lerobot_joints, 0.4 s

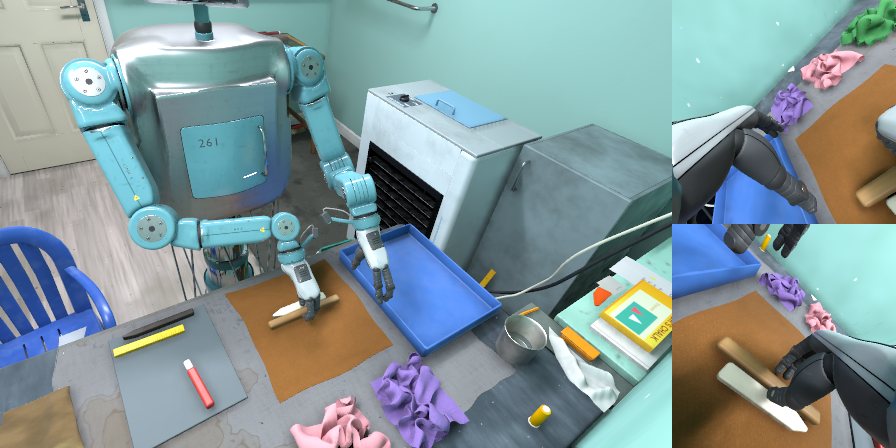R joints 39 -2 -75 79 -3 -81 77, 427 68 28, 0 0 -100, 100 -4 0, 23, tips 15 26 124, 21 64 126, 4 65 125. L joints 21 16 -19 110 7 -85 23, 494 195 129, 0 0 -100, -100 0 0, 96, tips 15 12 123, 21 -106 124, 4 -106 125. Torso joints 387. Base. Camera 945 -253 814, -62 46 -64, 53 84 9
{"right_j1.pos": 38.8, "right_j2.pos": -1.8, "right_j3.pos": -74.8, "right_j4.pos": 78.9, "right_j5.pos": -2.9, "right_j6.pos": -81.4, "right_j7.pos": 77.3, "right_grip.pos": 24, "right_thumb_x.pos": 14.9, "right_thumb_y.pos": 26.4, "right_thumb_z.pos": 124.4, "right_index_x.pos": 20.9, "right_index_y.pos": 63.8, "right_index_z.pos": 126.1, "right_middle_x.pos": 3.9, "right_middle_y.pos": 64.8, "right_middle_z.pos": 125.1, "left_j1.pos": 20.6, "left_j2.pos": 16.1, "left_j3.pos": -19.4, "left_j4.pos": 109.5, "left_j5.pos": 7.4, "left_j6.pos": -84.7, "left_j7.pos": 23.3, "left_grip.pos": 100, "left_thumb_x.pos": 15.1, "left_thumb_y.pos": 12.0, "left_thumb_z.pos": 123.1, "left_index_x.pos": 21.2, "left_index_y.pos": -105.7, "left_index_z.pos": 124.2, "left_middle_x.pos": 4.1, "left_middle_y.pos": -106.2, "left_middle_z.pos": 125.3, "t1.pos": 387.0, "forward.pos": 0.0, "left.pos": 0.0, "turn_left.pos": 0.0}

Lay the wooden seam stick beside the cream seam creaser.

{"right_j1.pos": 38.8, "right_j2.pos": -1.8, "right_j3.pos": -74.9, "right_j4.pos": 78.8, "right_j5.pos": -2.9, "right_j6.pos": -81.4, "right_j7.pos": 77.4, "right_grip.pos": 36, "right_thumb_x.pos": 14.8, "right_thumb_y.pos": 19.9, "right_thumb_z.pos": 124.4, "right_index_x.pos": 20.9, "right_index_y.pos": 69.8, "right_index_z.pos": 125.1, "right_middle_x.pos": 3.9, "right_middle_y.pos": 68.8, "right_middle_z.pos": 125.1, "left_j1.pos": 20.6, "left_j2.pos": 16.1, "left_j3.pos": -19.4, "left_j4.pos": 109.5, "left_j5.pos": 7.4, "left_j6.pos": -84.7, "left_j7.pos": 23.3, "left_grip.pos": 100, "left_thumb_x.pos": 15.1, "left_thumb_y.pos": 12.0, "left_thumb_z.pos": 123.1, "left_index_x.pos": 21.2, "left_index_y.pos": -105.7, "left_index_z.pos": 124.2, "left_middle_x.pos": 4.1, "left_middle_y.pos": -106.2, "left_middle_z.pos": 125.3, "t1.pos": 387.0, "forward.pos": -0.2, "left.pos": 0.0, "turn_left.pos": 0.0}
